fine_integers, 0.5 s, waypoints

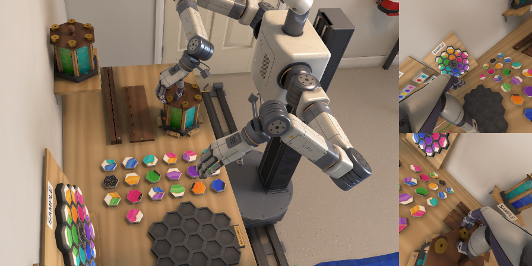R 493 67 163, -1 -1 -100, 99 17 -1, 35, tips 15 22 125, 24 71 125, 6 72 125, -10 40 66, -21 39 59. L 429 499 308, 0 0 -100, -100 0 0, 96, tips 15 12 123, 21 -106 124, 4 -106 125, -13 -107 122, -28 -104 102. Base. Camera 723 1140 1197, -22 -64 -74, -97 21 11
49290,6725,16307,-20246,-24016,131,3456,1477,2191,12451,2375,7111,12525,595,7184,12501,-991,4033,6578,-2116,3934,5920,42906,49873,30777,22202,-22214,12,9600,1508,1204,12307,2107,-10567,12423,401,-10620,12530,-1250,-10690,12154,-2810,-10438,10221,0,0,0

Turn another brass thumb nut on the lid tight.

49366,6703,16276,-6716,-30680,45,3418,1480,2112,12453,2374,7118,12525,590,7109,12504,-996,4038,6563,-2082,3936,5919,42923,49887,30776,22207,-22216,0,9600,1509,1204,12307,2107,-10567,12423,401,-10620,12530,-1251,-10691,12154,-2810,-10438,10221,0,2,3
